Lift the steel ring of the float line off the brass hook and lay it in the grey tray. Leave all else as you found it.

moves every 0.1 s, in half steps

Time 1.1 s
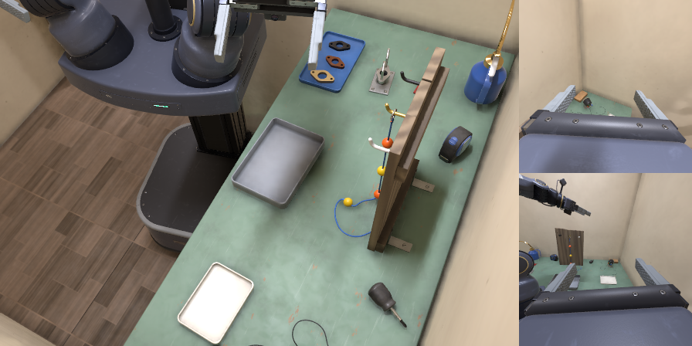C558 R386632406580507441443478421110e351590509 L498616363484529406401494515110e485594493

L500500500500500500460
L510512501500494500460
L526532503498486500460
L546556506498476502460
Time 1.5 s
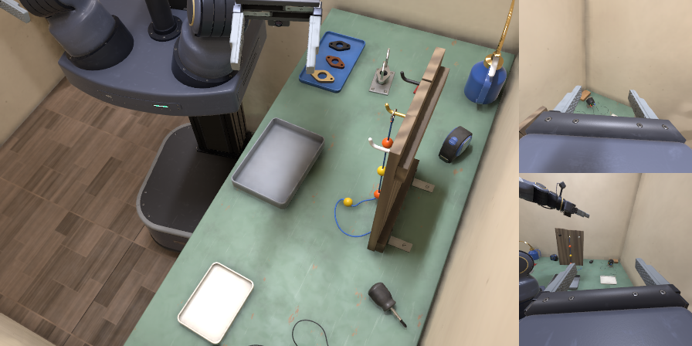C558 R385632406580507441443478421110e351590508 L501620363490528405401495509080e485594493

L559574508500466502468
L561578512502462502500
L556574516502460502500
L550566519506460503500
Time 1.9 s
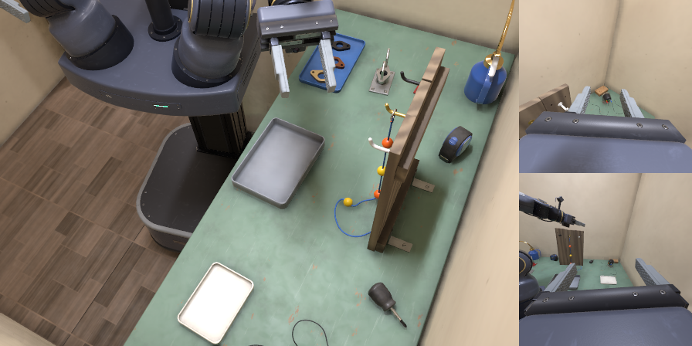C558 R386632406580507441443478421110e351590508 L513636366515529405402492482056e491596495

L544558520508460503500
L538548521510460503500
L533542523512460504500
L531534522514462504500
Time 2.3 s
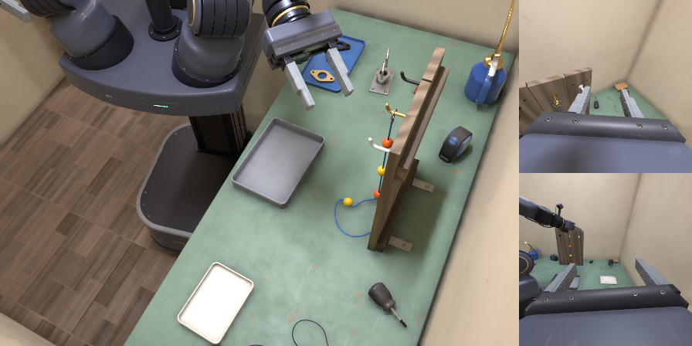C558 R386632406580507441443478421110e351590508 L521646370540536416411492455056e486593490

L529530524515462506500
L529526522517464508500
L529522522517466510500
L531520522518466515500
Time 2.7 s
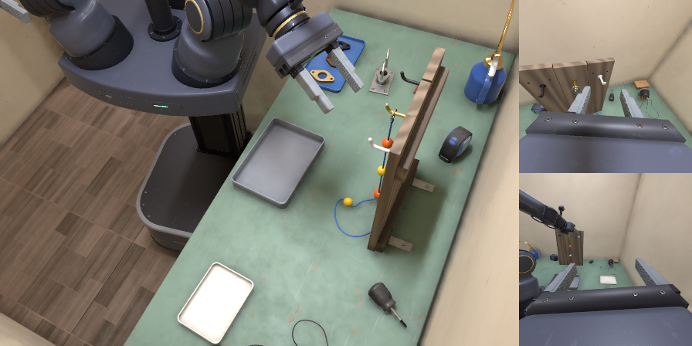C558 R385632406580507441443478421110e351590509 L526650374555547431424494435056e474587481

L533518523518468517500
L534516521520470519500
L534514519519472521500
L536512519521472523500
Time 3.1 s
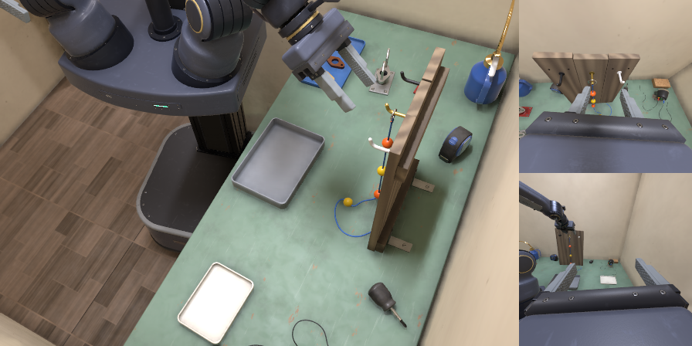C558 R386632406580507441443478421110e351590508 L534654379561565454443496418056e479586476

L536512517521474521500
L530510514518480519500
L523506509512486514500
L513502506507492507500
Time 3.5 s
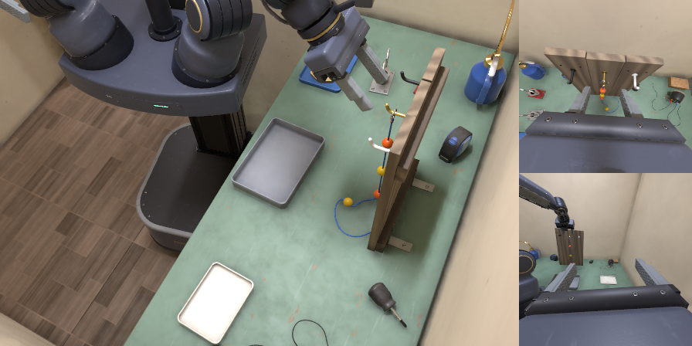C558 R386632406580507441443478421110e351590508 L540656381557576470454499411056e484585470

L505500505504496503500
hold
hold
L502502500
L513518494
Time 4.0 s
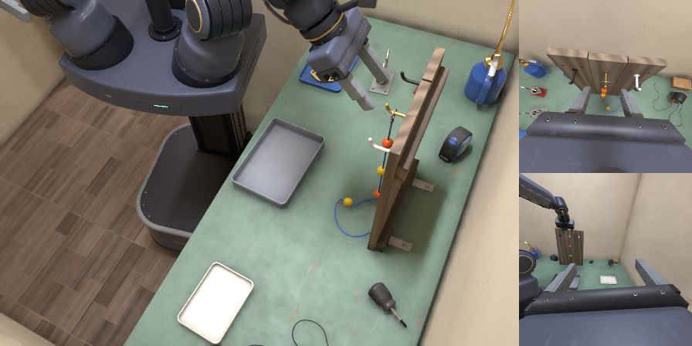C558 R386632406580507441443478421110e351590508 L540656381557577471455500411056e485585469

L526536487
L530544486500502500500
L528540488
L524534489
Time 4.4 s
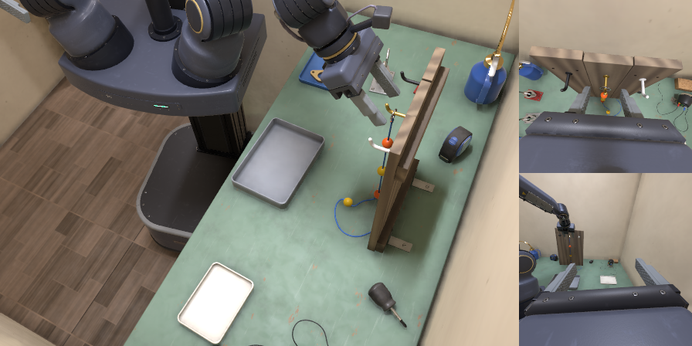C558 R386632406580507441443478421110e351590508 L546664378557577471454500411056e488585462

L519526490
L513514494
L504504499
hold
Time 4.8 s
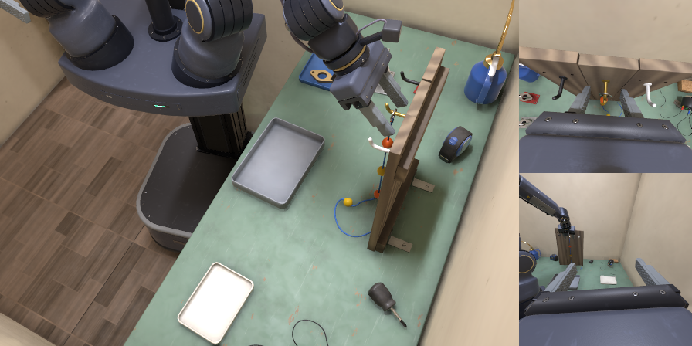C558 R386632406580507441443478421110e351590508 L549668377557577471454500411056e490585458

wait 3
L500498502
hold
hold
L500498502
hold
L500498502500500500464
hold
hold
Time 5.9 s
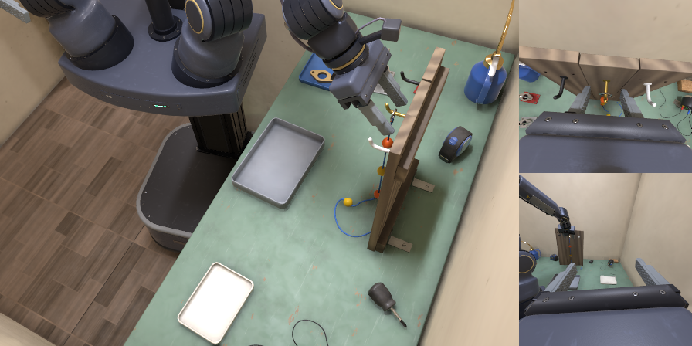C558 R386632406580507441443478421110e351590508 L548668377557577471454500411056e490585459

hold
hold
hold
hold
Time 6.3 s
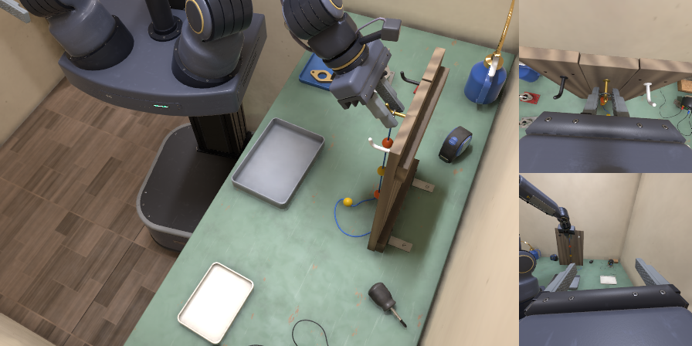C558 R386632406580507441443478421110e351590508 L548668377557577471454500411024e490585459

hold
L500498502500500502500
L498494502505500509494
L496490503508500515500
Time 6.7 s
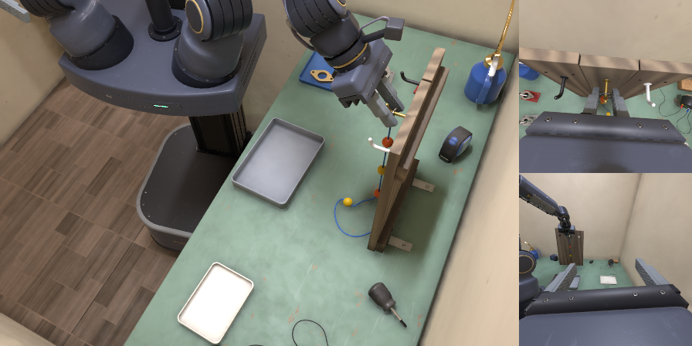C558 R386632406580507441443478421110e351590508 L548667377555578471454500411023e490585459

L493490505512500520500
L491492507511500522500
L489490507511500522500
L487488506508500517500
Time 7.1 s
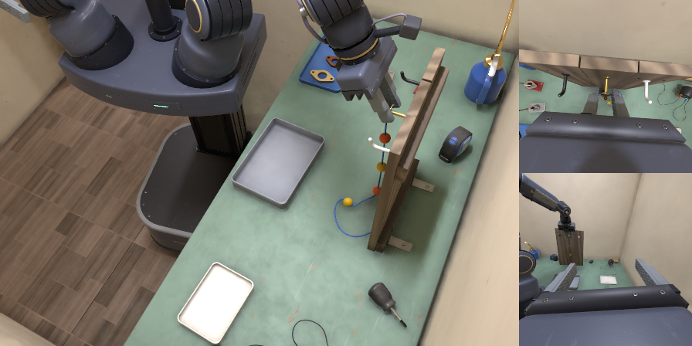C558 R386632406580507441443478421110e351590508 L546665378542588479454500411023e492586458

L487486506505500511500
L487486506
L485484508
L478484513
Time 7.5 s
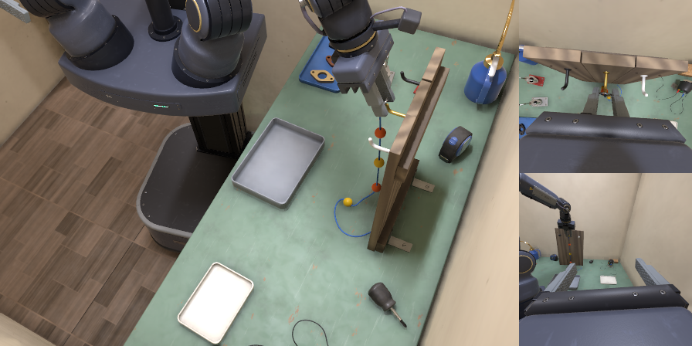C558 R386632406580507441443478421110e351590508 L543662380539590480454500411023e491585459

L469488518
L459496523500502500500
L448506525
L442518525502504500500
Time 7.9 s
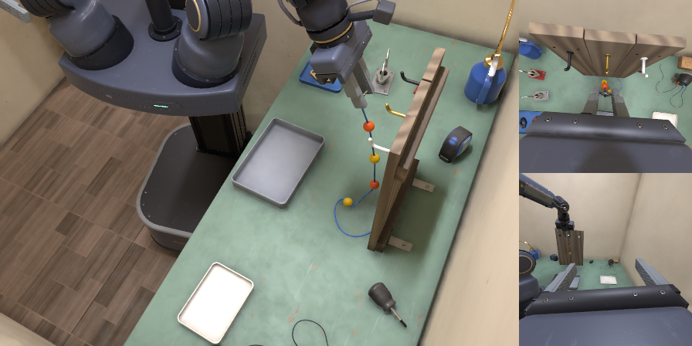C558 R386632406580507441443478421110e351590508 L534662384539590479453500412023e488585466

L438542524502504500500
L441564520500504502500
L445580517500504502500
L448586513500504500500
